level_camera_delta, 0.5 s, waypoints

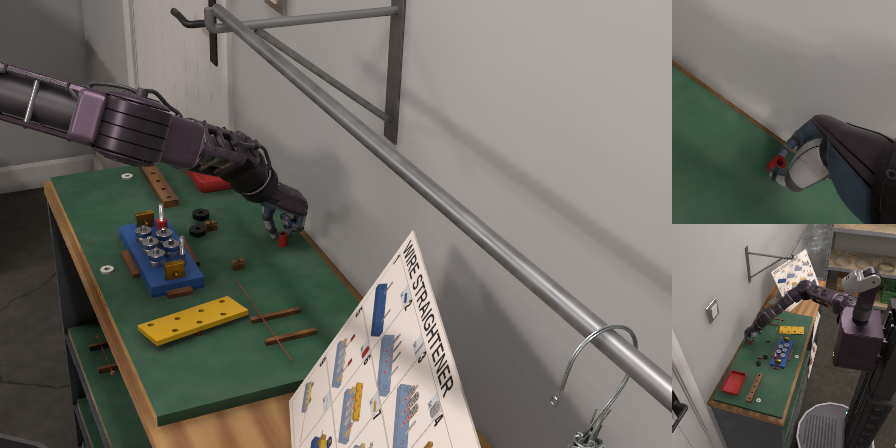R -66 799 1444, -6 99 13, 91 0 41, 5, tips 13 27 104, 13 52 105, 6 36 60, -8 34 53, -18 33 48. Base. Camera 841, 1 47 88, 100 -3 0

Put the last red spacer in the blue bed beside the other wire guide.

R460440470500499500495t500508498i501494498m500500495r500500498l501500497 B500499500
